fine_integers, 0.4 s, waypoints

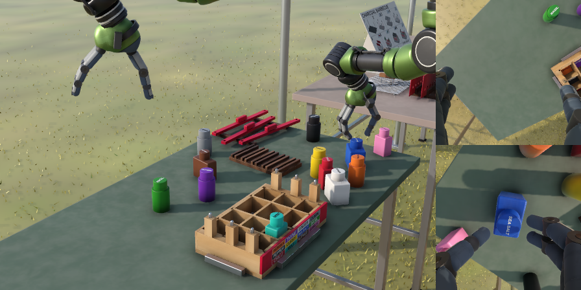R 199 -460 890, -1 0 -100, 92 40 -1, 45, tips 0 -32 146, 12 31 147, -12 30 147. L 736 88 1164, 17 -2 -99, -92 -36 -15, 126, tips 0 75 145, 12 -74 147, -12 -74 147. Base. Camera 310 1200 1529, 17 -91 -39, -98 -18 -1
19911,-46024,89023,-17194,-26246,92,4481,0,-3154,14551,1152,3053,14687,-1152,3020,14664,73611,8796,116419,-25157,17360,-2351,12610,0,7519,14543,1152,-7409,14653,-1151,-7409,14653,0,0,0

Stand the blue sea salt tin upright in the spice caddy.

19958,-46114,86109,-17207,-26263,97,4461,0,-3160,14546,1151,3062,14681,-1151,3078,14653,73639,8834,116404,-25119,17449,-2219,12610,0,7520,14542,1152,-7410,14652,-1151,-7410,14652,45,37,5
